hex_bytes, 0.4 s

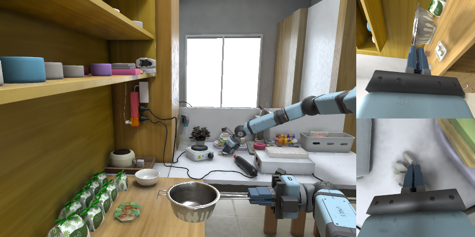R 303 517 1512, -41 84 36, 65 0 76, 2. L 192 320 587, -100 3 9, 3 100 0, 4. Camera 535, 0 20 98, 100 0 0

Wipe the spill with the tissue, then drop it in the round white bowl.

89B7638637FF800801FFF8088007FE800801800FFF
